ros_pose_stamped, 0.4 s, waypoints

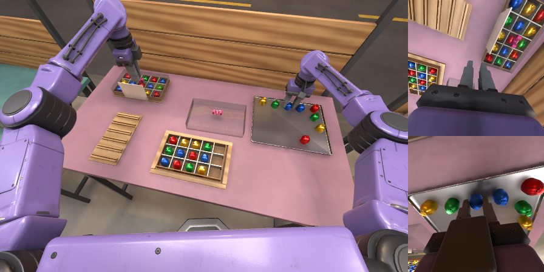R 640 -415 882, 0 0 -100, -25 -97 0, 31. L 672 242 1032, 0 0 -100, 100 -8 0, 17. Base. Head -2 58. Camera 119 -2 1461, 53 -2 -85, -3 -100 0
right_pose: {position: {x: 0.6402, y: -0.4151, z: 0.8822}, orientation: {x: 0.992, y: -0.126, z: -0.002, w: 0.001}}
right_gripper: {position: 0.0307}
left_pose: {position: {x: 0.6724, y: 0.2423, z: 1.0323}, orientation: {x: -0.734, y: -0.679, z: -0.001, w: 0.001}}
left_gripper: {position: 0.0170}
base: {forward: 0.0000, left: 0.0000, turn_left: 0.000}
head: {pan: -0.035, tilt: 1.011}

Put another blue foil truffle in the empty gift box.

right_pose: {position: {x: 0.6194, y: -0.3811, z: 0.9377}, orientation: {x: 0.992, y: -0.126, z: -0.002, w: 0.001}}
right_gripper: {position: 0.0257}
left_pose: {position: {x: 0.6724, y: 0.2422, z: 1.0323}, orientation: {x: -0.734, y: -0.679, z: -0.001, w: 0.001}}
